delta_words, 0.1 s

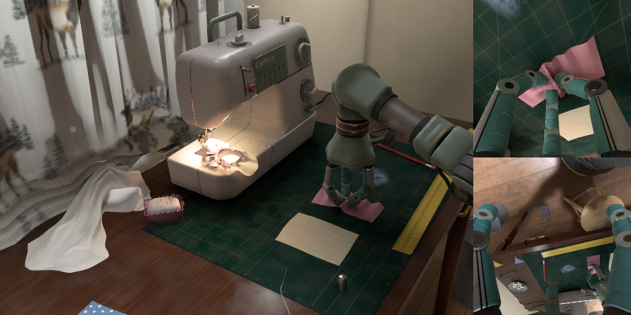R 559 372 752, 0 100 0, -99 0 -16, 142, tips 0 -82 147, 71 41 147, -71 41 147. L 202 581 862, 0 100 0, 81 0 -59, 12, tips 0 13 147, 13 -7 147, -12 -7 147. Camera 1348, -2 49 87, 100 3 0

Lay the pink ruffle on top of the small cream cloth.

R left 1 L down 3 tipaway 0 close 12t500495500i495503500m505503500
